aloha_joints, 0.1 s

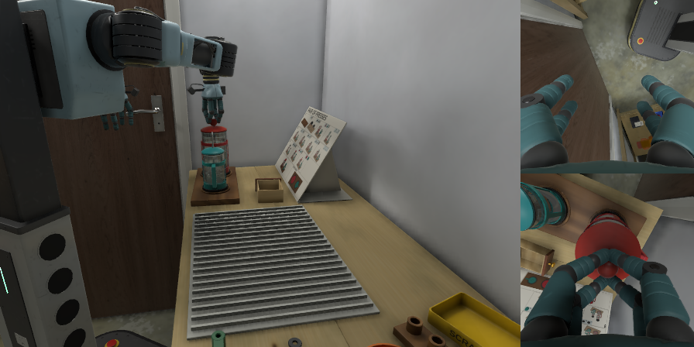R joints 82 10 -81 54 -101 92 169, 586 -68 1000, 0 0 -100, 58 82 0, 0, tips 19 -3 130, 19 7 130, -19 5 131, -19 -4 130. L joints 83 62 -88 126 -95 89 -100, 383 204 999, 0 0 -100, -97 -26 0, 80, tips 19 48 131, 19 -48 131, -19 -48 131, -19 48 131. Torso joints 761. Base. Camera -474 -763 1201, 86 40 -32, 42 -91 -1
[1.446, 1.079, -1.536, 2.205, -1.666, 1.547, -1.753, 0.71, 0.019, 0.048, 0.131, 0.019, -0.048, 0.131, -0.019, -0.048, 0.131, -0.019, 0.048, 0.131, 1.435, 0.172, -1.407, 0.941, -1.767, 1.604, 2.942, 0.00, 0.019, -0.003, 0.130, 0.019, 0.007, 0.130, -0.019, 0.005, 0.131, -0.019, -0.004, 0.130, 0.761, 0.000, 0.000, 0.000]

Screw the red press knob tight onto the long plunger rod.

[1.447, 1.078, -1.536, 2.203, -1.666, 1.548, -1.754, 0.72, 0.019, 0.048, 0.131, 0.019, -0.048, 0.131, -0.019, -0.048, 0.131, -0.019, 0.048, 0.131, 1.433, 0.167, -1.408, 0.930, -1.767, 1.602, 2.938, 0.00, 0.018, 0.012, 0.120, 0.019, -0.019, 0.113, -0.019, -0.022, 0.112, -0.019, 0.022, 0.112, 0.760, 0.000, 0.000, 0.000]
